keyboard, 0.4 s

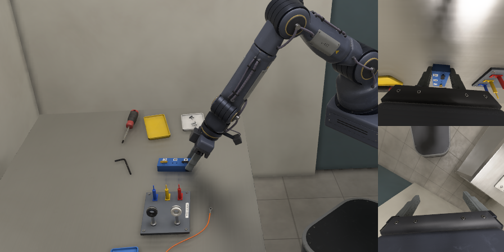R 335 572 1654, 0 100 0, -79 0 -61, 110. L -45 825 1177, -51 86 5, -9 1 -100, 44. Camera 847, -3 51 86, 100 6 0

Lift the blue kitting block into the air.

R> a3 f1 s3 q2 L> d1 r7 x10
